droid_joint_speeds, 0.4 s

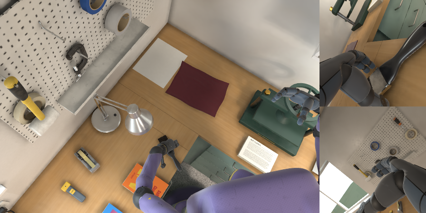R joints 71 28 -18 116 -80 62 -89, 347 -73 1614, -47 88 2, 88 47 2, 83, tips 17 -11 104, 26 92 107, 7 92 107. L joints 36 32 -72 63 90 -24 -72, 463 190 843, 24 3 -97, -31 95 -4, 70, tips 17 3 105, 26 -83 107, 7 -83 107. Torso joints 550. Camera 132 465 2372, 35 -17 -92, -20 -97 10

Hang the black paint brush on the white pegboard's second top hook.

[0.00, 0.00, 0.00, 0.00, 0.00, 0.00, 0.00, 0.00, 0.000, 0.000, 0.000, 0.000, 0.000, 0.000, 0.000, 0.000, 0.000, -0.04, -0.08, 0.07, -0.15, 0.11, -0.01, -0.21, 0.15, 0.000, 0.000, 0.000, 0.000, 0.000, 0.000, 0.000, 0.000, 0.000, 0.000]
